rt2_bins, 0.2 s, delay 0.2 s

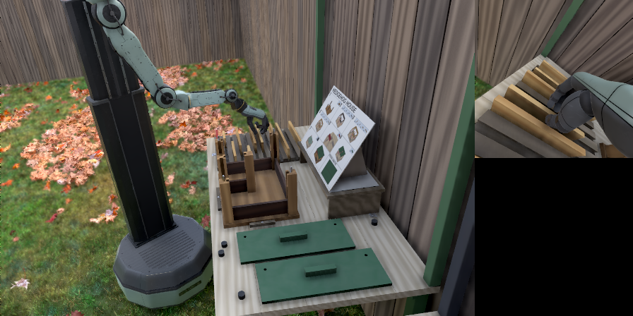R 208 602 60, 4 6 -100, 52 85 7, 15, tips 19 39 149, 30 73 150, 8 74 150, -13 49 80. Base. Camera 1602 -486 897, -72 48 -49, 60 80 -9

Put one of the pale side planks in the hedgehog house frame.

0 129 128 127 128 127 128 221 128 128 128 128 128 128 128 128 128 128 128 128 128 128 128
